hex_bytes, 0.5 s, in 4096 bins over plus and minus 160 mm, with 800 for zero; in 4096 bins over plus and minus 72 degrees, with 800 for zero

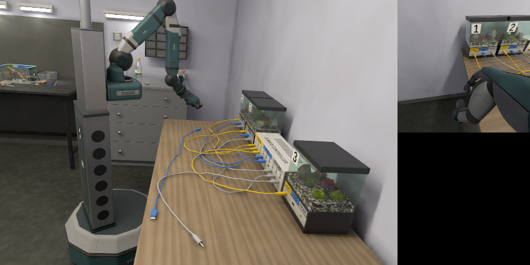R 3 419 1539, 12 78 61, 90 17 -39, 15, tips 17 26 106, 18 68 108, 6 44 74. Base. Camera 491, 3 35 94, 100 -8 0

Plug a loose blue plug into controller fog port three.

468C5B50767C8958F7D65800800800800800800800800800800800800
